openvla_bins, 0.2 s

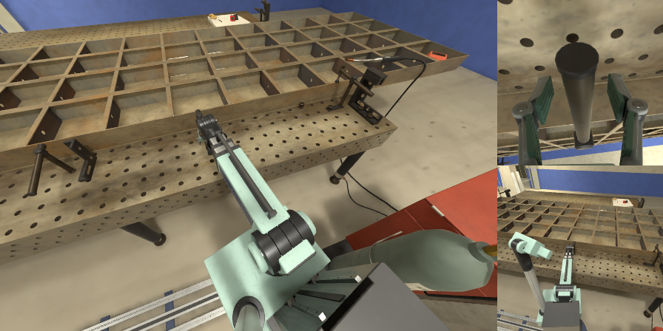R -229 -132 898, -25 16 96, -93 22 -28, 58. Base. Camera 823, 0 -58 -81

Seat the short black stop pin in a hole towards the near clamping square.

128 128 128 128 128 128 160 128 128 128
